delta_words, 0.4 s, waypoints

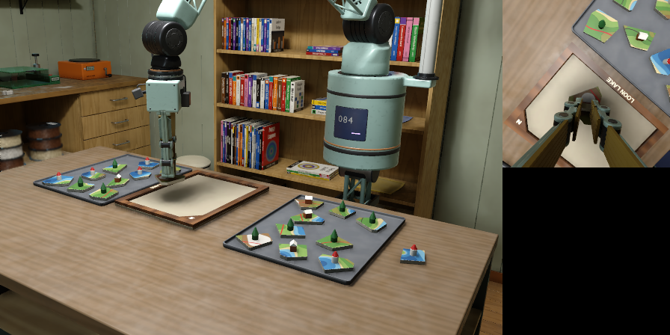R -215 403 1294, 0 100 2, 1 -2 100, 17. Camera 1298, 1 29 96, 100 -2 0

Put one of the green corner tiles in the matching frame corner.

R right 54 down 9 near 94 tipnear 1 cw 27 close 17
